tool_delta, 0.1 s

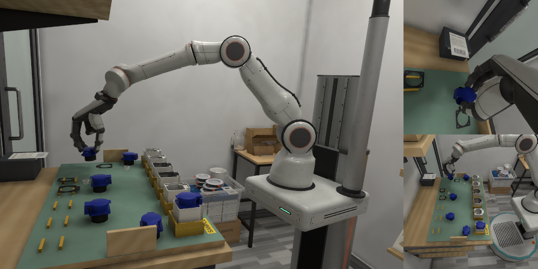R -412 276 1038, 5 100 2, -97 4 26, 37, tips 22 39 176, 34 97 178, 8 97 178, -14 58 85, -30 58 77. Base. Camera 380, 1 19 98, 100 -5 0

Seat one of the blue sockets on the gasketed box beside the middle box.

R518443492511492473485t502520495i499489497m500490497r499501496l500501497 B500500500
